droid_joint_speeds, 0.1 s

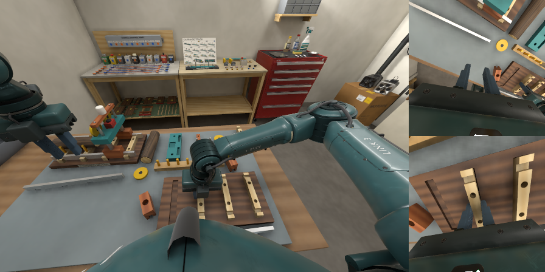R joints 84 21 -102 119 -103 77 -79, 318 -14 55, 1 7 -100, -1 -100 -7, 20. L joints 97 71 -78 116 100 -105 60, 379 321 242, 0 0 -100, 23 -97 0, 30. Torso joints 435. Base. Camera 112 -8 509, 73 -7 -67, -10 -100 0

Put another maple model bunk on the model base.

[0.01, -0.01, -0.01, 0.00, 0.04, 0.04, 0.01, 0.91, 0.00, 0.00, 0.00, 0.00, 0.00, 0.00, 0.00, 0.73, 0.000, 0.000, 0.000, 0.00]
